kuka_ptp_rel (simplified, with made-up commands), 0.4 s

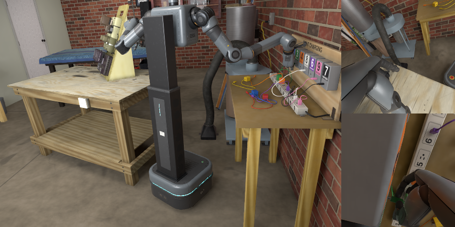R joints 13 27 37 81 37 -85 140, 542 -610 1031, 92 14 -36, -36 -2 -93, 0, tips 16 37 107, 25 58 110, 6 45 63, -14 43 56. L joints -44 31 63 132 87 -101 -34, 181 522 1141, -21 -4 -98, -92 34 18, 71, tips 17 13 122, 29 -104 124, 6 -44 75, -13 -40 67. Torso joints 838. Base. Camera -1244 -1138 1438, 66 64 -39, 67 -74 -8

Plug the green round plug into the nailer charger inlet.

R: PTP_REL {A1 0.27, A2 0.34, A3 0.03, A4 -0.60, A5 0.11, A6 0.07, A7 -0.18}
R: GRIP(0.2)
R: SET_thumb({thumb_x 2.2, thumb_y 9.7, thumb_z -5.8})
R: SET_index({index_x -0.5, index_y -9.0, index_z -7.0})
R: SET_middle({middle_x 0.0, middle_y 0.0, middle_z 1.1})
L: PTP_REL {A1 0.00, A2 0.00, A3 -0.02, A4 0.07, A5 -0.02, A6 0.01, A7 0.06}
